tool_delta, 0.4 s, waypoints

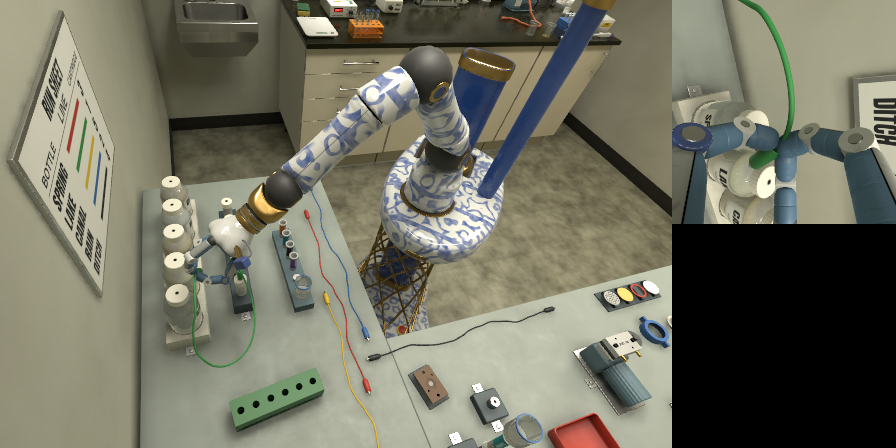R -205 658 421, -68 58 -44, -73 -54 42, 1, tips 0 -13 132, 2 1 131, -8 6 131. Base. Camera 1706, 10 74 66, 99 -13 0

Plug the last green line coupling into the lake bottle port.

R457566501471521549499t500506496i493496495m507494495 B500500500
